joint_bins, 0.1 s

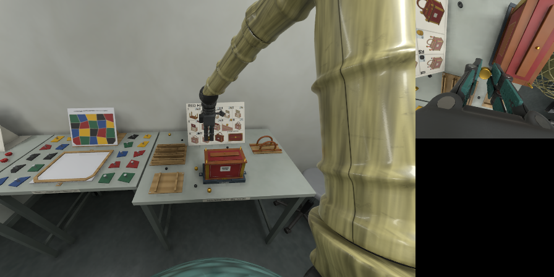R joints 148 7 10 105 -17 -45 119, 730 -190 207, 1 0 -100, -98 21 -1, 22. Torso joints 605. Base. Camera 134 -23 649, 78 -21 -59, -26 -97 0

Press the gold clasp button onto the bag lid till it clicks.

134 130 126 136 128 130 127 0 128 128 128 128
